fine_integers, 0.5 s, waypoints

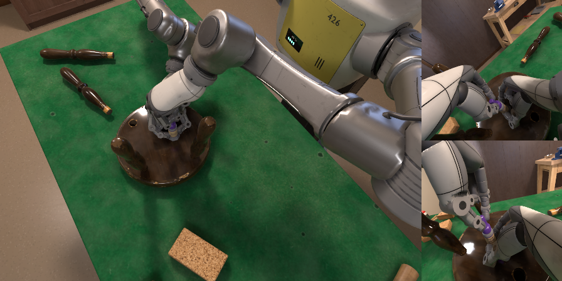R 571 15 42, 13 76 -64, 98 -17 0, 7, tips 17 35 122, 19 67 124, 7 48 68, -11 46 60. L 570 12 110, 0 0 -100, -98 17 0, 0, tips 17 -40 133, 17 -63 134, 7 -48 69, -11 -45 61. Camera 698 327 640, -29 -37 -88, -83 56 4
57111,1542,4159,-18669,-15646,-8720,674,1702,3461,12244,1856,6678,12406,701,4830,6797,-1083,4648,6026,57043,1190,10987,-20194,24054,49,0,1686,-3963,13295,1724,-6309,13372,714,-4810,6920,-1067,-4520,6145

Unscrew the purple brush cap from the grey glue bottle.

57195,1602,3853,-18681,-15687,-8733,0,2396,6721,10545,2494,3559,10306,701,4831,6837,-1081,4638,6049,57065,1263,10704,-20200,24061,91,0,1687,-4969,12996,1814,-5466,13099,709,-4878,6811,-1066,-4586,6098
